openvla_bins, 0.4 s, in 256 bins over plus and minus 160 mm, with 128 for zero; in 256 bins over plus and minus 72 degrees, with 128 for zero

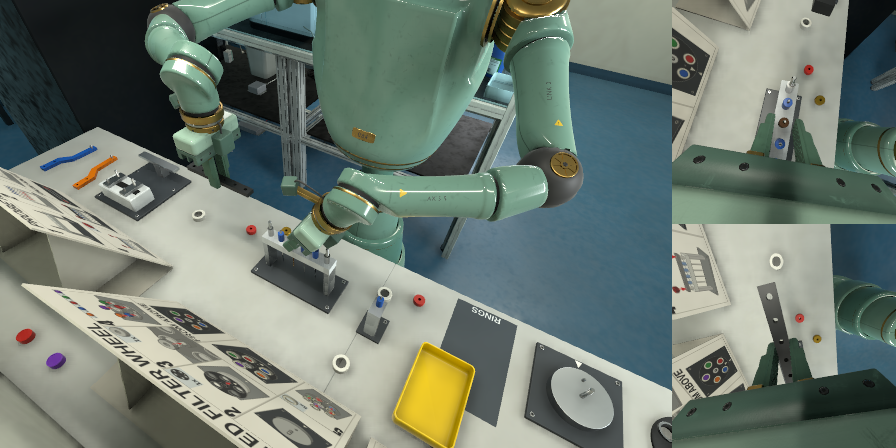R -232 -91 687, -5 68 73, 49 -62 61, 17. L -80 30 677, -54 34 77, 49 -61 62, 26. Base. Camera 642, 5 -68 -73

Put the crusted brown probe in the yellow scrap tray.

128 128 128 128 128 128 0 128 128 128 128 128 128 0 128 128 128
